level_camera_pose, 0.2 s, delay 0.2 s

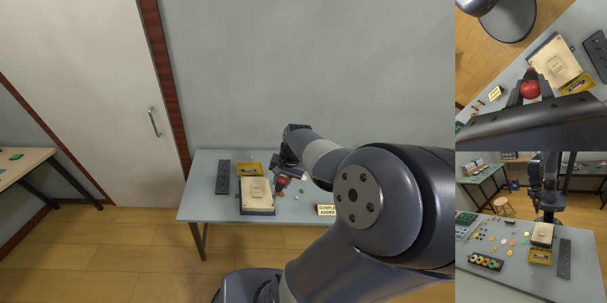R 209 478 378, 0 100 1, -90 0 44, 31. Base. Camera 1505, 0 64 77, 100 0 0
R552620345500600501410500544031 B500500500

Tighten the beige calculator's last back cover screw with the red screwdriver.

R552620345501600500468500595021
